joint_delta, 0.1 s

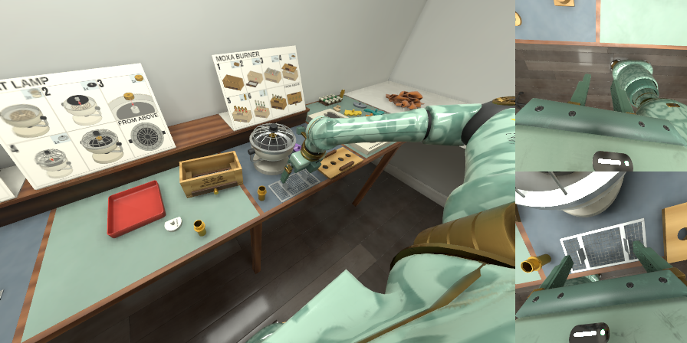R joints 113 79 -120 117 92 -71 64, 463 -393 62, 28 0 -96, -2 -100 0, 110. L joints 1 118 19 122 147 -100 56, 384 365 260, 0 2 -100, -20 -98 -2, 38. Torso joints 268. Base. Head -32 45. Camera 165 -43 505, 61 -37 -70, -52 -85 0

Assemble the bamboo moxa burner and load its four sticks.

R472491495482473537487501 L501500500500500500500500 B500500500 E501500
